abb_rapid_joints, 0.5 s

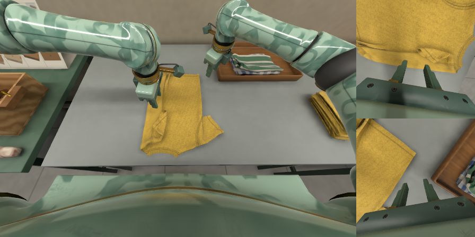R joints 91 29 -80 85 108 -109 43, 593 -151 896, 15 -1 -99, 72 -68 11, 40. L joints 109 29 -101 118 116 -95 19, 428 80 911, 8 -1 -100, -98 16 -8, 44. Torso joints 257. Base. Head 0 63. Camera 164 0 1271, 45 0 -89, 0 -100 0
T_ROB_R: MoveAbsJ [90.6,29.1,-79.9,85.0,107.8,-108.6,42.7], vmax, fine, tool0;
T_ROB_R: g_MoveTo 39.6;
T_ROB_L: MoveAbsJ [108.9,28.6,-101.5,118.3,116.0,-94.9,18.8], vmax, fine, tool0;
T_ROB_L: g_MoveTo 43.6;
Set_torso [256.6];
Set_base [0.0,0.0,0.0];
Set_head [0.0,62.9];

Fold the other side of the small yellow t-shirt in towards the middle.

T_ROB_R: MoveAbsJ [90.0,24.5,-80.4,77.1,104.4,-105.2,49.9], vmax, fine, tool0;
T_ROB_L: MoveAbsJ [105.7,24.6,-99.4,119.0,115.7,-96.4,4.5], vmax, fine, tool0;
